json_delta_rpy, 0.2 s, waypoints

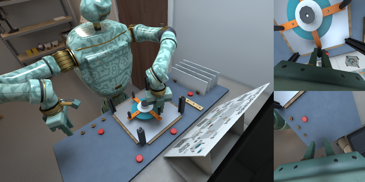R 423 -373 999, 0 0 -100, 94 -35 0, 30. L 564 -4 930, 0 0 -100, 51 86 0, 14. Base. Camera 893 -313 1452, -65 40 -65, 62 78 -13

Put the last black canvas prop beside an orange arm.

{"right": {"position": {"x": -0.2, "y": 0.2, "z": 0.1}}, "left": {"position": {"x": 0.0, "y": -1.4, "z": -12.6}, "rotation": {"roll": -0.3, "pitch": -0.2, "yaw": -0.1}, "grip": 0.00}}
